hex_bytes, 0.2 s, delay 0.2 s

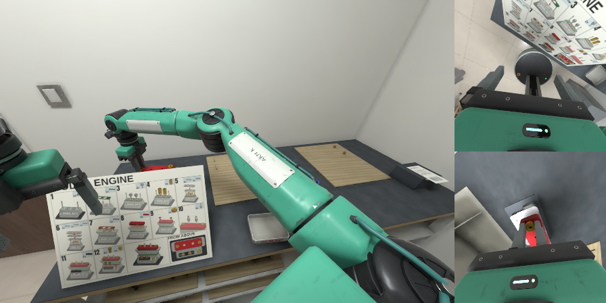R -372 413 506, 1 100 0, 10 0 99, 20. L -293 241 146, 0 100 0, 85 0 53, 110. Base. Head -32 33. Camera 558, 0 55 84, 100 0 0

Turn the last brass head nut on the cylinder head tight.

7F680480D8017F2BF9FFF800800800800800800000800800800800800
